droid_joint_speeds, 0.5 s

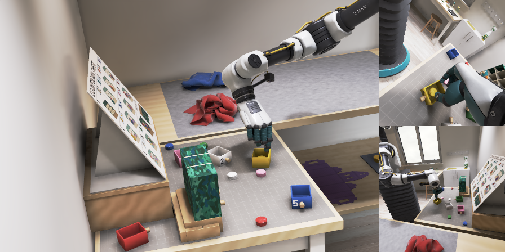R joints 3 56 88 91 -80 -75, 371 -442 61, 0 -1 -100, 33 94 -1, 16, tips 15 25 124, 15 68 125, 6 44 74, -10 41 66, -21 39 60. Torso joints 399. Base. Camera 1444 540 772, -58 -71 -40, -74 67 -11

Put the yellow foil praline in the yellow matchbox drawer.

[0.03, -0.05, 0.03, -0.05, -0.06, 0.00, 0.72, 0.000, -0.014, 0.000, 0.000, 0.014, 0.000, 0.000, 0.000, 0.000, 0.000, 0.000, 0.000, 0.000, 0.000, 0.000, 0.000, 0.000, 0.000, 0.000]
